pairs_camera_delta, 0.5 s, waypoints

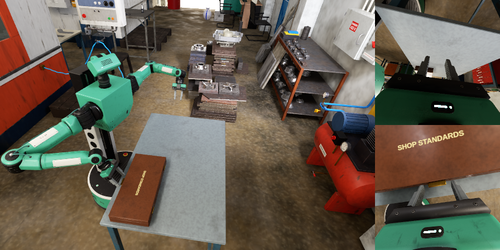R -398 323 1278, 50 73 47, -14 60 -78, 70. L -80 -223 1815, -11 99 4, 99 11 -8, 41. Base. Camera 1899, 4 -79 -62

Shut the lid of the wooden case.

R: position x=+60 y=-61 z=-57 rotation rx=+2.4 ry=-11.2 rz=+14.4 grip=+20 | L: position x=+0 y=+0 z=+0 rotation rx=+0.0 ry=+0.0 rz=+0.0
